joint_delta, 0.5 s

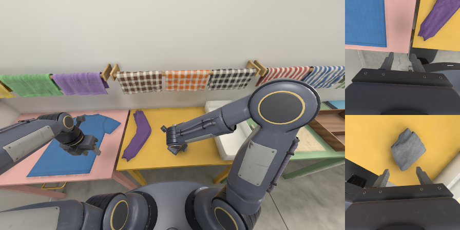R joints -29 30 14 127 -59 49 41, 342 -62 93, 28 -17 -94, 69 -64 32, 75. L joints -1 -7 -21 121 -25 61 -8, 290 360 172, -1 0 -100, 0 -100 0, 48. Torso joints 480. Base. Head -3 49. Camera 50 -3 691, 66 -3 -75, -5 -100 0

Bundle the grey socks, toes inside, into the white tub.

R544491496440612517515511 B500500500 E499500
